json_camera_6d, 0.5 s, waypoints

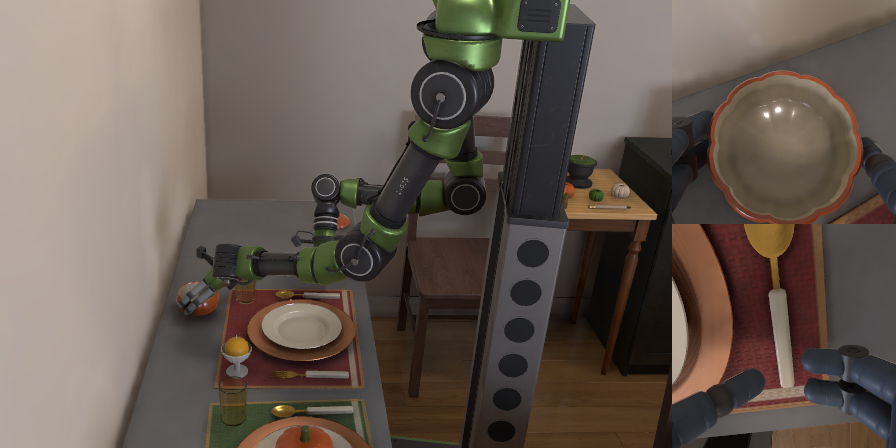R -31 149 1880, -3 90 43, 0 -43 90, 24, tips 0 -21 129, 12 20 131, -12 20 131. L -339 181 1815, -60 54 58, 45 -37 81, 99, tips 0 60 146, 12 -56 146, -12 -57 147. Base. Camera 1768, 4 -90 -44
{"right": {"position": [-0.031, 0.149, 1.880], "rotation": [-0.999, -0.028, -0.017, -0.003, -0.434, 0.901], "gripper": 0.024, "thumb": [0.000, -0.021, 0.129], "index": [0.012, 0.020, 0.131], "middle": [-0.012, 0.020, 0.131]}, "left": {"position": [-0.339, 0.181, 1.815], "rotation": [-0.660, -0.751, 0.016, 0.447, -0.375, 0.812], "gripper": 0.099, "thumb": [0.000, 0.060, 0.146], "index": [0.012, -0.056, 0.146], "middle": [-0.012, -0.057, 0.147]}, "base": [0.000, 0.000, 0.000]}

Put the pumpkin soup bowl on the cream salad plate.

{"right": {"position": [-0.055, 0.126, 1.913], "rotation": [-0.988, -0.154, 0.004, 0.072, -0.438, 0.896], "gripper": 0.032, "thumb": [0.000, -0.025, 0.130], "index": [0.012, 0.024, 0.131], "middle": [-0.012, 0.024, 0.131]}, "left": {"position": [-0.336, 0.146, 1.797], "rotation": [-0.659, -0.752, 0.016, 0.447, -0.375, 0.812], "gripper": 0.082, "thumb": [0.000, 0.046, 0.147], "index": [0.012, -0.045, 0.148], "middle": [-0.012, -0.049, 0.148]}, "base": [0.000, 0.000, 0.000]}
